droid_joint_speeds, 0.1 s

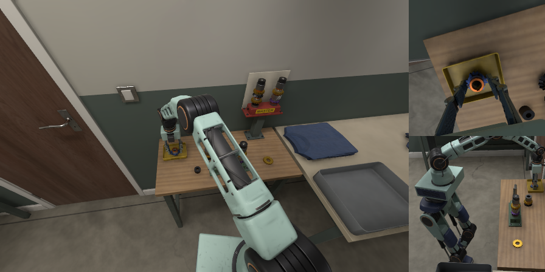R joints -33 66 5 62 -6 52 25, 553 368 30, 0 0 -100, 23 -97 0, 56. Torso joints 413. Base. Camera 0 142 750, 69 6 -72, 9 -100 0

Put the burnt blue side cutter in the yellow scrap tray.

[0.00, 0.07, 0.00, -0.07, 0.00, 0.01, 0.00, 0.66, 0.000, 0.000, 0.000, 0.00]
